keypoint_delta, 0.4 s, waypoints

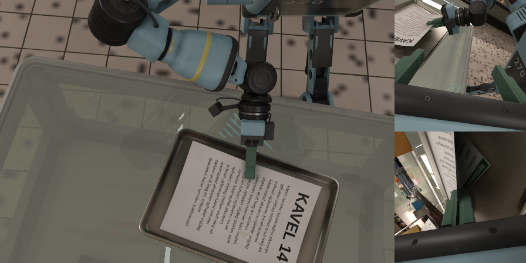R 146 1026 411, -2 62 -79, 14 78 61, 2. L 457 851 472, -91 38 19, 11 -23 97, 110. Camera 1949, 3 90 44, 100 -3 0

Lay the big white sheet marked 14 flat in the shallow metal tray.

R505522510501518513499509510 L500500500
